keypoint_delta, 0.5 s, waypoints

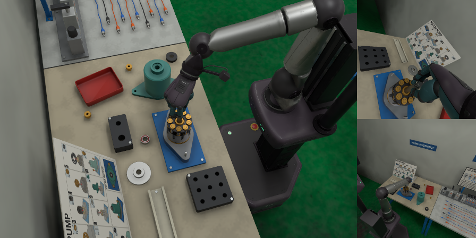R 50 975 571, -1 100 -2, -55 -2 -83, 8, tips 14 34 124, 24 56 125, 5 58 126, -10 43 56, -22 42 51. Base. Camera 2022, 4 87 49, 100 -4 0

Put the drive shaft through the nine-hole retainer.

R500500500513501518489501482t500491500i501512500m501511500r500499504l500499503 B500500500
